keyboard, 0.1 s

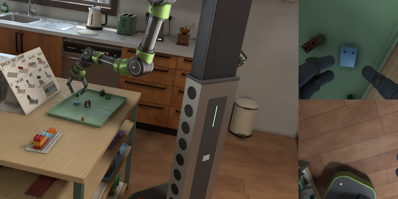R 609 716 2171, 3 100 7, 92 0 -39, 126, tips 0 -75 146, 12 74 147, -12 74 147. L -340 725 1787, 0 100 0, -100 0 -2, 37, tips 0 28 146, 12 -27 147, -12 -27 147. Base. Camera 814, 4 38 93, 99 -12 0

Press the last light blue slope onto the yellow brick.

L> x1
